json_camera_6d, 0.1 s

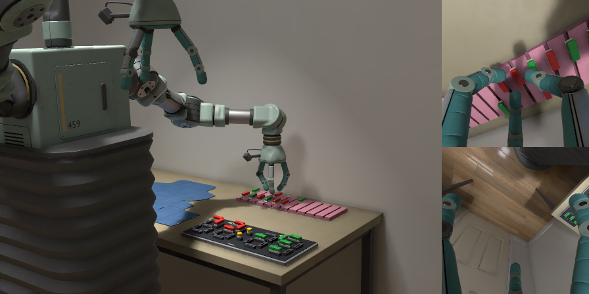R -116 -127 1021, 3 98 21, 58 -19 79, 142, tips 0 -82 147, 71 41 147, -71 41 147. L 173 137 1850, 3 98 19, -76 -10 64, 30, tips 0 23 147, 20 -11 147, -20 -12 146. Base. Camera 590, -3 -98 -21
{"right": {"position": [-0.116, -0.127, 1.021], "rotation": [-0.814, -0.096, 0.573, 0.580, -0.185, 0.793], "gripper": 0.142, "thumb": [0.000, -0.082, 0.147], "index": [0.071, 0.041, 0.147], "middle": [-0.071, 0.041, 0.147]}, "left": {"position": [0.173, 0.137, 1.850], "rotation": [-0.648, 0.165, -0.743, -0.761, -0.104, 0.640], "gripper": 0.030, "thumb": [0.000, 0.023, 0.147], "index": [0.020, -0.011, 0.147], "middle": [-0.020, -0.012, 0.146]}, "base": [0.000, 0.000, 0.000]}

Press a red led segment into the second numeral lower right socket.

{"right": {"position": [-0.116, -0.127, 1.021], "rotation": [-0.814, -0.096, 0.573, 0.580, -0.186, 0.793], "gripper": 0.142, "thumb": [0.000, -0.082, 0.147], "index": [0.071, 0.041, 0.147], "middle": [-0.071, 0.041, 0.147]}, "left": {"position": [0.197, 0.130, 1.911], "rotation": [-0.649, 0.176, -0.740, -0.760, -0.107, 0.641], "gripper": 0.030, "thumb": [0.000, 0.023, 0.147], "index": [0.020, -0.012, 0.147], "middle": [-0.021, -0.011, 0.146]}, "base": [0.000, 0.000, 0.000]}
